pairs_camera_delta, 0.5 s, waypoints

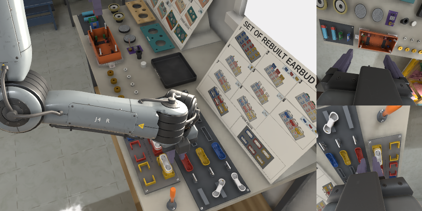R 49 140 843, 1 66 75, -93 28 -23, 21. L -241 -382 1140, 0 66 75, 36 70 -61, 94. Base. Camera 1552, 0 -66 -75

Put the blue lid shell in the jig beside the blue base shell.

R: position x=+125 y=-29 z=+32 rotation rx=-0.1 ry=-0.1 rz=+0.0 grip=+11 | L: position x=+0 y=+0 z=+0 | base forward=+0 left=+0 turn_left=+0.0
